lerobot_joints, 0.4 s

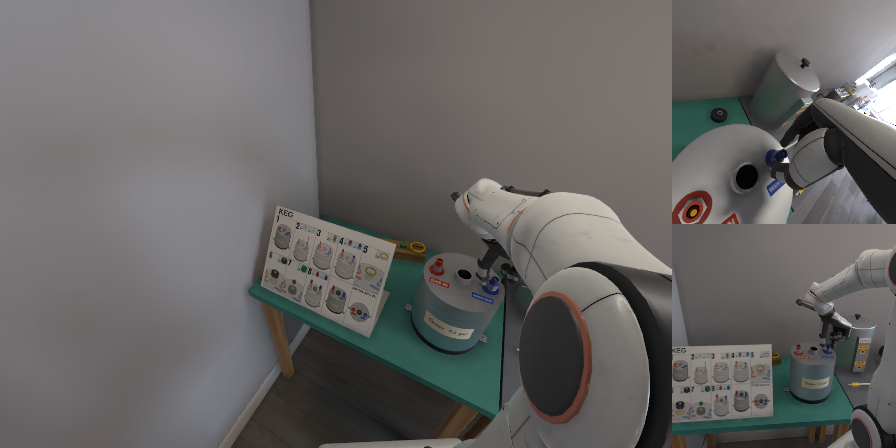R joints 21 -4 120 -59 63 70, 470 -274 247, 1 0 -100, 8 -100 0, 18, tips 25 41 176, 21 98 179, 9 62 105, -14 57 94, -30 55 84. Torso joints 467. Base. Camera 27 153 787, 79 -3 -61, -4 -100 0
{"j1.pos": 20.7, "j2.pos": -3.8, "j3.pos": 119.9, "j4.pos": -59.4, "j5.pos": 63.2, "j6.pos": 70.3, "grip.pos": 13, "thumb_x.pos": 25.1, "thumb_y.pos": 40.7, "thumb_z.pos": 176.1, "index_x.pos": 21.5, "index_y.pos": 97.9, "index_z.pos": 178.6, "middle_x.pos": 9.1, "middle_y.pos": 61.9, "middle_z.pos": 104.8, "ring_x.pos": -14.3, "ring_y.pos": 56.6, "ring_z.pos": 93.7, "little_x.pos": -30.4, "little_y.pos": 55.3, "little_z.pos": 84.2, "t1.pos": 467.0, "forward.pos": 0.0, "left.pos": 0.0, "turn_left.pos": 0.0}

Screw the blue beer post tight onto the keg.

{"j1.pos": 20.7, "j2.pos": -3.4, "j3.pos": 120.6, "j4.pos": -59.4, "j5.pos": 62.3, "j6.pos": 71.4, "grip.pos": 17, "thumb_x.pos": 22.1, "thumb_y.pos": 35.4, "thumb_z.pos": 176.1, "index_x.pos": 21.3, "index_y.pos": 96.8, "index_z.pos": 178.1, "middle_x.pos": 9.1, "middle_y.pos": 62.3, "middle_z.pos": 104.7, "ring_x.pos": -14.4, "ring_y.pos": 57.1, "ring_z.pos": 93.2, "little_x.pos": -30.0, "little_y.pos": 55.3, "little_z.pos": 84.3, "t1.pos": 467.1, "forward.pos": -0.1, "left.pos": 0.0, "turn_left.pos": 0.0}
